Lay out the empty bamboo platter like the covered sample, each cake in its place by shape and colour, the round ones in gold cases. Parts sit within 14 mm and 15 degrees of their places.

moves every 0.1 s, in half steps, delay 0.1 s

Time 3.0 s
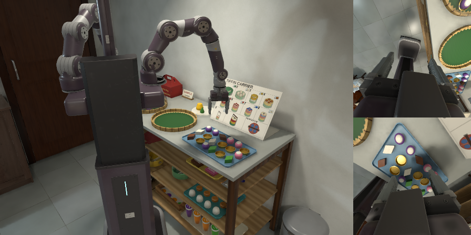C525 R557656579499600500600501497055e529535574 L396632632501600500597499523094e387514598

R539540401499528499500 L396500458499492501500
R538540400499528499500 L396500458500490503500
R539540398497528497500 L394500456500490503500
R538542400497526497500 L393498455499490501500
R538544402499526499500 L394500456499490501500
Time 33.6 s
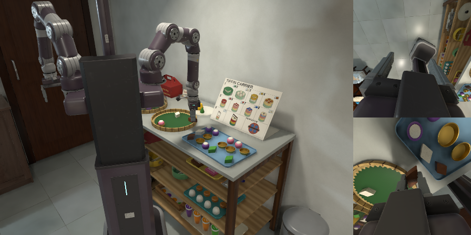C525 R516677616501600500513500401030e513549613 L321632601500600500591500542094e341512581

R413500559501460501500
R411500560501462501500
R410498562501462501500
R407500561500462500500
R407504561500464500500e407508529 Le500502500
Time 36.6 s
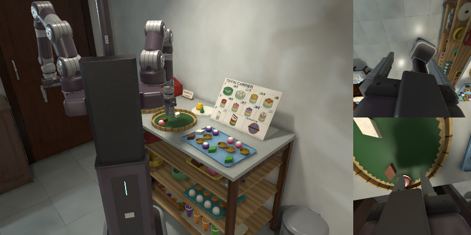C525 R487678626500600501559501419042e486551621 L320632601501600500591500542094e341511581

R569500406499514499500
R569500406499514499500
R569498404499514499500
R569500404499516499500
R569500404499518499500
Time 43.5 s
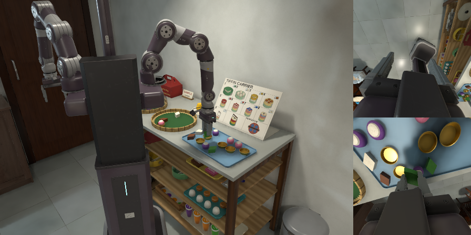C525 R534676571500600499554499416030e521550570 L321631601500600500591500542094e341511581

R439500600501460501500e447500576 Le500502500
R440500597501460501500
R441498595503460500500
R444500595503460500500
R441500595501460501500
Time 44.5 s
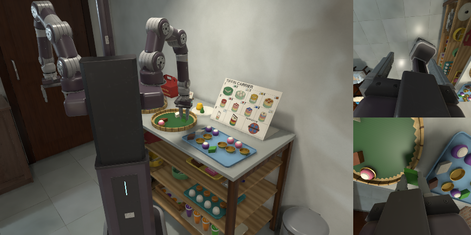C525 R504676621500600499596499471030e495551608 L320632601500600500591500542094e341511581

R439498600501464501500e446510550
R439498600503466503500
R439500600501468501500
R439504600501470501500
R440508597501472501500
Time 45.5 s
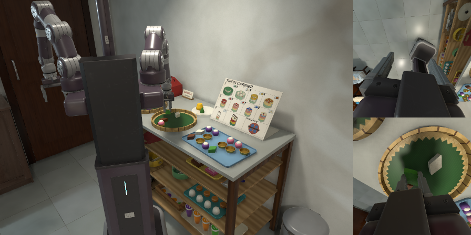C525 R479686663500600499599500516030e475568629 L320632601500600500591500542094e340511581

R500538500
R501524499
R501510499
hold
hold
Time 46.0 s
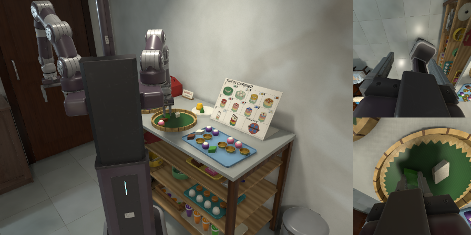C525 R479692663500600500599500516030e475574629 L320632601500600500591500542094e340511581

hold
hold
R501500499
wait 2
R501496499500504500500
R500492497500508500500
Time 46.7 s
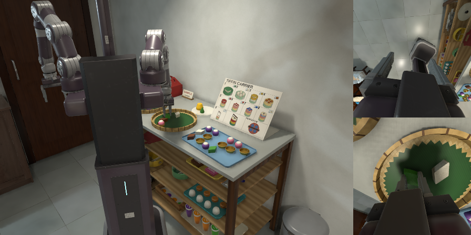C525 R479692664500600500599500515030e475574629 L320632601500600500591500542094e340511581

R502490496500518500500
R500492494500526500500
R499496493500532500500
R499500493500530500500
R500500494500526500500
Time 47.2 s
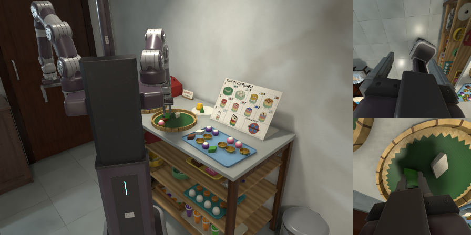C525 R479691662500600500600500493030e475572629 L320632601500600500591500542094e340511581

R500502494500520500500
R500504497500514500500
R500506497500508500500
hold
hold
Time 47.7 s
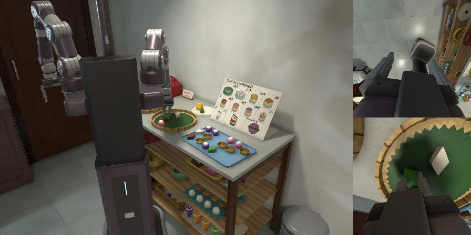C525 R479692662500600500598500482030e475573629 L320632601500600500591500542094e340511581

hold
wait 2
R501496499500496500500
R500492500500490500500
R500492500500480500500
R501492501501472501500
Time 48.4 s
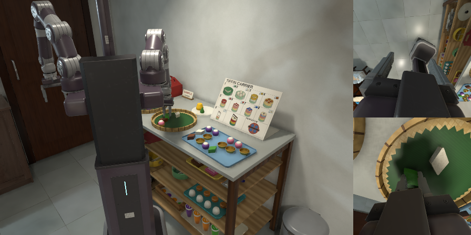C525 R479691662500600500599500487030e475572629 L320632601500600500591500542094e340511581

R503496503501466501500
R501498504500466500500
R500500503500472500500
R500502500500478500500
R501504499500486500500
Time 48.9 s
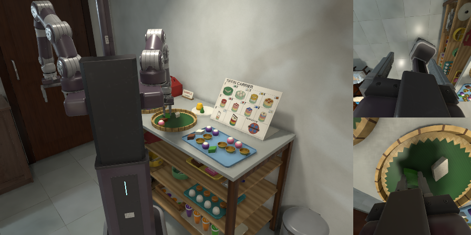C525 R479691663500600500599500514030e475573629 L320632601500600500591500542094e340511581

R501506499500492500500
hold
R500500497
hold
hold
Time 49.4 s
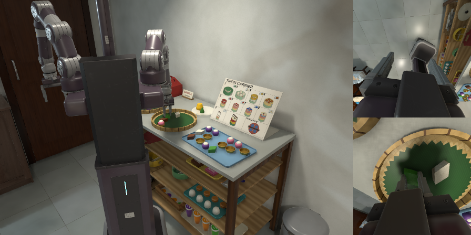C525 R479692663500600500598500519030e475573629 L320632601500600500591500542094e340511581

R500500497500500500512
hold
hold
hold
R501494499
R501482499
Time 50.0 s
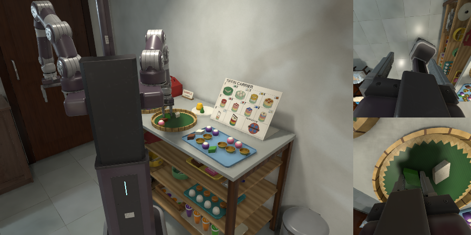C525 R479692663500600500598500519042e475573629 L320632601500600500591500542094e340511581

R503466494
R512448475500504500500
R525438450500510500500e515434469 Le499500501
R537450428500516500500e524440458 Le500500500
R546470411500518500500
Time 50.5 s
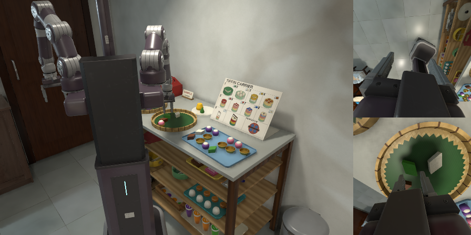C525 R482681657500600501599500514042e478560623 L320632601500600500591500542094e340511581

R549486403497520500500
R549494403497522500500
R549498403499524499500
R549498400500524500500
R551500399500526500500
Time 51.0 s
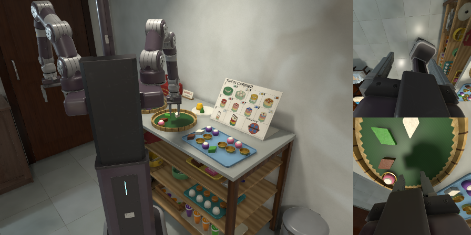C525 R494678632500600500600500495042e489553613 L320632601500600500591500542094e340511581

R549500400499526499500
R549500400499524499500
R549500400499524499500e568494459 Le501500499
R549504400500522500500e582498459 Le503500497
R548506401499520501500e580504445
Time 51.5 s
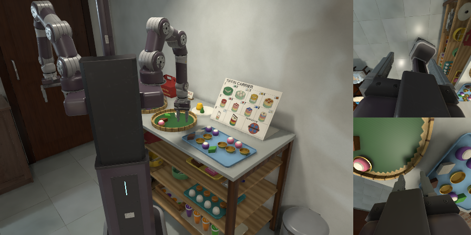C525 R507678607500600500597500474042e505551601 L320632601500600500591500542094e341511581

R546512408499518499500e565512435
R540518419499514499500
R525522444499510499500
R514520471
R506514489
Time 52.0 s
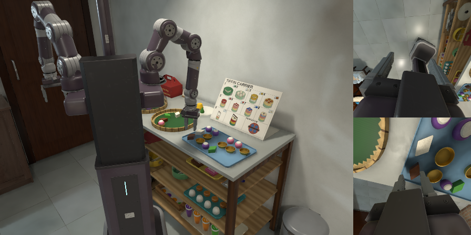C525 R516682588500600501593501462042e517555588 L321632601500600500591500543094e341511581

hold
hold
R499498499
R500500497500502500500
R499510496
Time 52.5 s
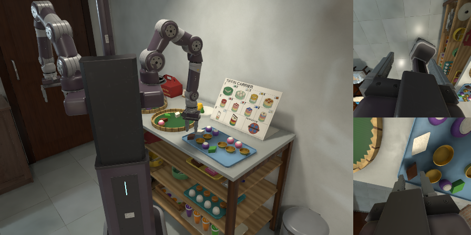C525 R517683587500600500592500462042e518556588 L320632601500600500591500542094e341511581

R497524497500502500500
R497534497500502500500
R499534499
R500524500
R500514500500500500487
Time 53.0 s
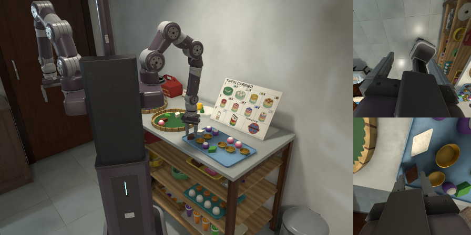C525 R516691587500600500592500460042e519564588 L321632601500600500591500542094e341511581

R499506499
R499504499
hold
hold
hold
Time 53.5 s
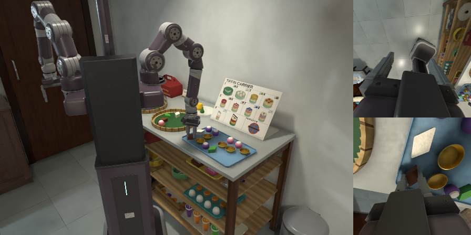C525 R516692587500600500592500460030e519565588 L320632601500600500591500542094e341511581

hold
R499492499
R499480499
R499462499
R500450497
R499456499
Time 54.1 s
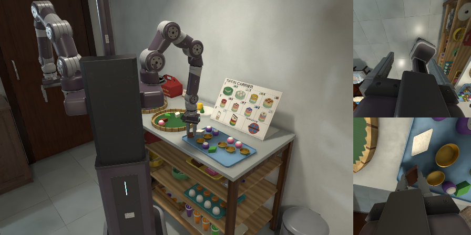C525 R516685587500600500592500460029e518558588 L321632601500600500591500542094e341511581

R500468500
R500482500
hold
hold
hold
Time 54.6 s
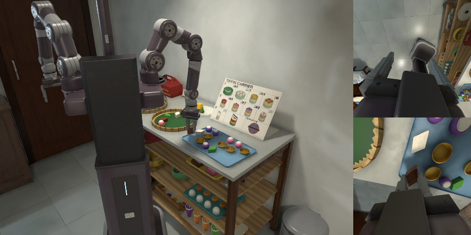C525 R516681587500600500592500460029e517554588 L321632601500600500591500542094e341511581

R500488511500502500500
R497476530500506500500
R492474562500510500500
R489480589500514500500e472482572 Le501500499
R487486607500518500500e468490584
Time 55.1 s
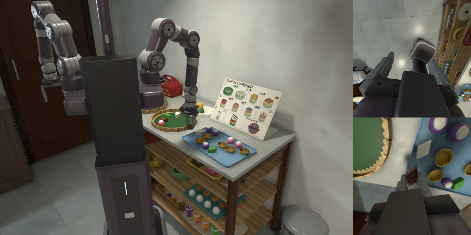C525 R515677598500600499589500454029e512550597 L320632601500600500591500542094e341511581

R489494611500522500500e463496578
R487498613501526499500e455504563
R487498613503526500500e451510550 Le503504497
R490496616501524499500e453514543 Le500500500
R488498614500524500500
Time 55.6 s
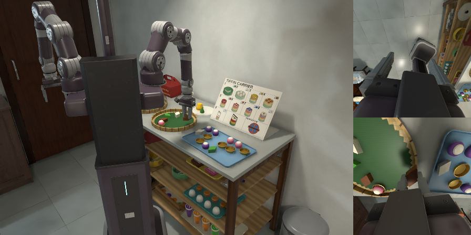C525 R512676628500600500577500437029e502551614 L320632601500600500591500542094e341511581

R486508611501522501500
R487518604501520501500
R490534583503516500500
R495548556503510500500
R499554528503506500500
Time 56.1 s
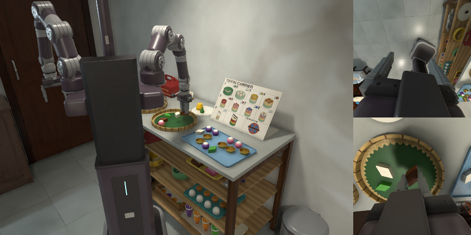C525 R509683651500600499566499425029e496562625 L320632601500600500591500542094e341511581

R501550510
R500536500
R500522497
R500510497
hold
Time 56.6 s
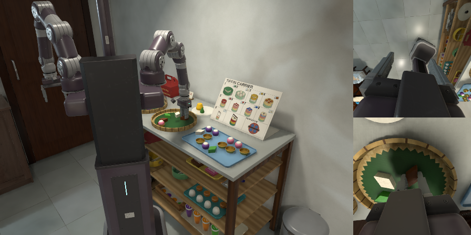C525 R509691653500600500565500424030e497570626 L320632601500600500591500542094e341511581

hold
R500500497500500500512
hold
hold
hold
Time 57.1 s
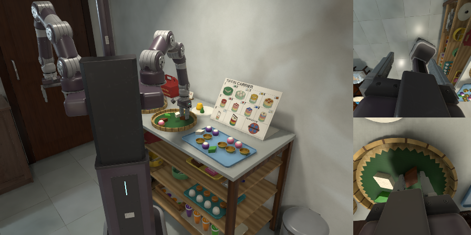C525 R509692652500600500565500424042e497571626 L320632601500600500591500542094e341511581

R500496500
R500480500
R503460494
R522444471
R543440447500500500508
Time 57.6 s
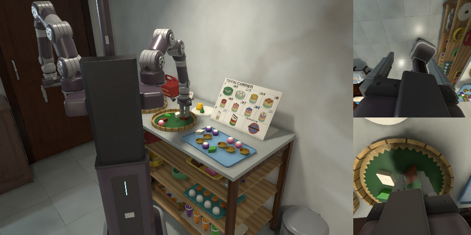C525 R511685651500600500565500424042e498564625 L320632601500600500591500542094e341511581

R561454425
R570474414
R574488407
R574496407
R576500408
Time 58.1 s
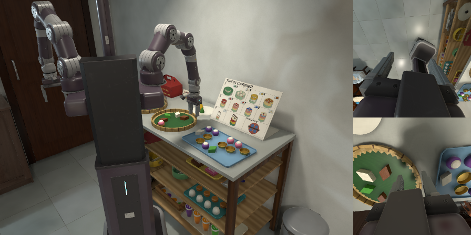C525 R528678630500600501566501424050e511555611 L321632601500600500591500543094e341511581

R576504408499502499500
R571510412
R563518420
R545522442
R525522466
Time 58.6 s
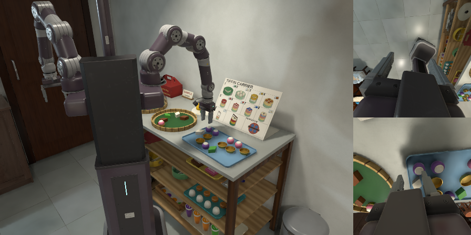C525 R544682610500600501565501424050e524558598 L321632601500600500591500542094e341511581

R512514486
hold
hold
hold
hold
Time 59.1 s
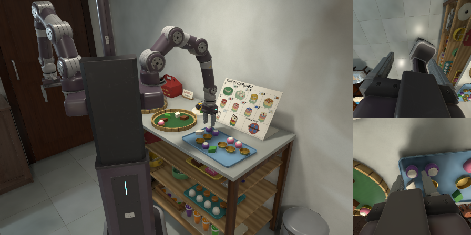C525 R546683608500600500565500424050e525560597 L321632601500600500591500542094e341511581

hold
R497510497
R497522497
R497532497
R499532499
R499524499
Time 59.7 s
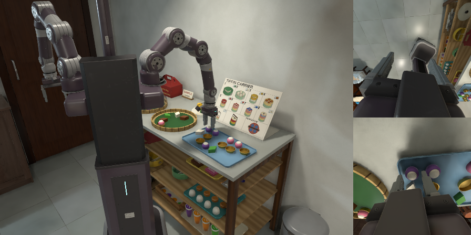C525 R545689608500600500565500424050e526566597 L321632601500600500591500542094e341511581

R499512499500500500486
R499504499
R499502499
hold
hold
